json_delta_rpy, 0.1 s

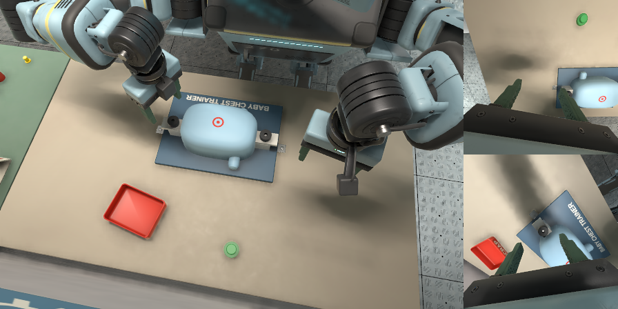R 357 -248 143, 1 0 -100, -87 48 -1, 73. L 469 101 215, 0 0 -100, -26 -97 0, 74. Base. Camera 692 -25 741, -37 -8 -92, -17 99 -2

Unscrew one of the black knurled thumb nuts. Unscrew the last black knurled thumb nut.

{"right": {"position": {"x": -0.4, "y": -0.1, "z": -2.4}, "grip": 0.36}, "left": {"position": {"x": -6.6, "y": -6.3, "z": -5.1}, "rotation": {"roll": 0.0, "pitch": 0.0, "yaw": -6.4}, "grip": 0.36}}
